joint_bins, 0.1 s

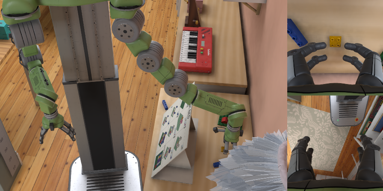R joints -19 -57 23 128 39 -116 -32, 158 -165 877, 1 0 -100, 0 100 0, 126, tips 18 -74 147, 18 74 147, -18 74 147, -18 -74 147. L joints 72 31 -1 42 154 86 67, 209 653 740, -1 0 -100, -96 28 0, 41, tips 18 29 131, 18 -28 131, -18 -28 131, -18 29 131. Torso joints 801. Base. Camera 1245 147 2109, -73 6 -68, 10 99 -2

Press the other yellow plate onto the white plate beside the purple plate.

128 128 128 128 128 128 128 255 128 128 128 128 128 128 128 128 128 128 128 128 128 133 124 121 131 120 131 82 128 128 128 128 128 128 128 128 128 128 128 128 128 128 128 128
